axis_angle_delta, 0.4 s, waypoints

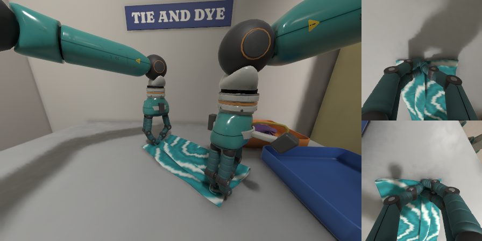R 399 -59 18, 0 2 -100, -77 64 1, 0, tips 0 -6 144, 12 8 146, -12 3 144. L 576 131 18, -2 1 -100, 67 -74 -2, 0, tips 0 9 144, 12 -7 146, -12 -7 145. Base. Head 6 17. Camera 195 9 207, 95 10 -29, 10 -99 0

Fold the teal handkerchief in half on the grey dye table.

right position: -0.4 0.3 0.1; rotation: -0.45 0.89 0.08 0.2; gripper: 3.5; thumb: 0.0 -2.5 0.1; index: 0.0 1.7 0.0; middle: 0.0 2.7 0.2
left position: -0.4 0.5 0.0; rotation: 0.65 0.69 0.33 0.2; gripper: 3.6; thumb: 0.0 2.3 0.1; index: 0.0 -1.8 0.1; middle: 0.0 -2.4 0.1
base: 0.0 0.0 0.0
